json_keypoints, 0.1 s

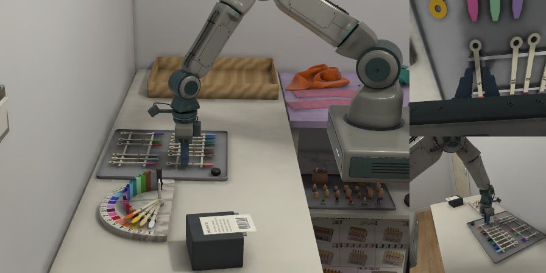R 582 43 27, 0 0 -100, 2 -100 0, 17. Base. Camera 434 1792 806, 5 -93 -37, -100 -5 0
{"arm": {"points": [581.7, 43.4, 146.8, 581.3, 61.9, 26.8, 581.9, 24.8, 26.8]}, "base": [0.0, 0.0, 0.000]}

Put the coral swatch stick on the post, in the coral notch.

{"arm": {"points": [581.2, 42.7, 144.9, 581.2, 61.2, 24.9, 581.9, 24.2, 24.9]}}
